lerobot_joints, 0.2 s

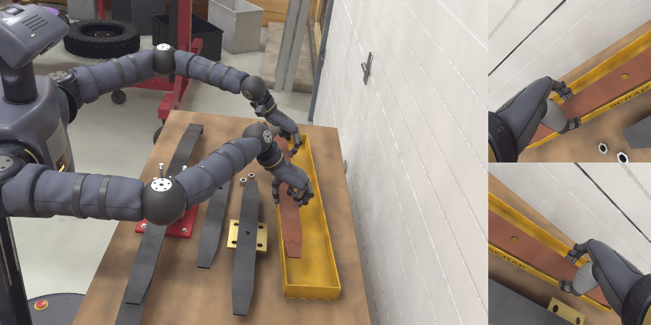R joints 91 11 -85 64 -121 72 -121, 709 -15 114, 1 3 -100, 100 -4 1, 44, tips 15 16 124, 24 75 125, 6 75 125, -10 43 56, -22 42 51. L joints 100 38 -102 72 79 -55 38, 717 237 114, 1 -4 -100, -100 4 -1, 44, tips 16 -16 124, 24 -75 125, 7 -75 125, -10 -43 56, -22 -42 51. Torso joints 594. Base. Camera 478 -1068 892, 8 84 -53, 100 -4 8
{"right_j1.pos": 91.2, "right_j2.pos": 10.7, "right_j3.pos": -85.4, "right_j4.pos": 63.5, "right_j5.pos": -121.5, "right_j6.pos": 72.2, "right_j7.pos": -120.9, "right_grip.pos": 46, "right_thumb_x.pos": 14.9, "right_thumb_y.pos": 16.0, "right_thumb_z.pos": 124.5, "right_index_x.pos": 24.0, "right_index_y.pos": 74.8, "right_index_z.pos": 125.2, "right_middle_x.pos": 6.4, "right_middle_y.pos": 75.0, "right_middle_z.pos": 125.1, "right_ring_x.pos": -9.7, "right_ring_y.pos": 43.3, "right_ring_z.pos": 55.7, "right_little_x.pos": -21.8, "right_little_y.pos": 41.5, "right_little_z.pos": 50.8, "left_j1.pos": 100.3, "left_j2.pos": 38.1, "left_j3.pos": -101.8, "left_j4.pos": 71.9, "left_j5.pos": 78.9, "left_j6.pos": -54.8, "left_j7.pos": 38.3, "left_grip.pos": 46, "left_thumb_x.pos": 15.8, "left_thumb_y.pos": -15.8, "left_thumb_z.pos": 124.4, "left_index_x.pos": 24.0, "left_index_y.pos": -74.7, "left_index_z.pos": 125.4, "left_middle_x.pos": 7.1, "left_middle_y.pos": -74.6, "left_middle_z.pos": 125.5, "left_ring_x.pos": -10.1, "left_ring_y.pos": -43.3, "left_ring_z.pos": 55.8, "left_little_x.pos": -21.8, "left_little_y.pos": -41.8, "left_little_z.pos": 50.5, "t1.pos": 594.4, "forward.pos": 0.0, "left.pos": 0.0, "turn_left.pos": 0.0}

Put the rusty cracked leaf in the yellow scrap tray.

{"right_j1.pos": 89.6, "right_j2.pos": 5.8, "right_j3.pos": -85.8, "right_j4.pos": 51.4, "right_j5.pos": -121.5, "right_j6.pos": 66.7, "right_j7.pos": -126.0, "right_grip.pos": 30, "right_thumb_x.pos": 17.9, "right_thumb_y.pos": 50.1, "right_thumb_z.pos": 115.0, "right_index_x.pos": 22.5, "right_index_y.pos": 57.3, "right_index_z.pos": 121.4, "right_middle_x.pos": 5.4, "right_middle_y.pos": 58.6, "right_middle_z.pos": 119.8, "right_ring_x.pos": -9.8, "right_ring_y.pos": 43.6, "right_ring_z.pos": 55.5, "right_little_x.pos": -21.0, "right_little_y.pos": 40.7, "right_little_z.pos": 51.8, "left_j1.pos": 96.3, "left_j2.pos": 32.3, "left_j3.pos": -100.1, "left_j4.pos": 59.8, "left_j5.pos": 80.8, "left_j6.pos": -51.9, "left_j7.pos": 31.5, "left_grip.pos": 30, "left_thumb_x.pos": 18.2, "left_thumb_y.pos": -49.8, "left_thumb_z.pos": 114.5, "left_index_x.pos": 21.6, "left_index_y.pos": -57.3, "left_index_z.pos": 121.5, "left_middle_x.pos": 6.1, "left_middle_y.pos": -56.3, "left_middle_z.pos": 119.5, "left_ring_x.pos": -10.4, "left_ring_y.pos": -42.7, "left_ring_z.pos": 56.1, "left_little_x.pos": -21.4, "left_little_y.pos": -41.8, "left_little_z.pos": 50.5, "t1.pos": 594.8, "forward.pos": 0.0, "left.pos": 0.0, "turn_left.pos": 0.0}
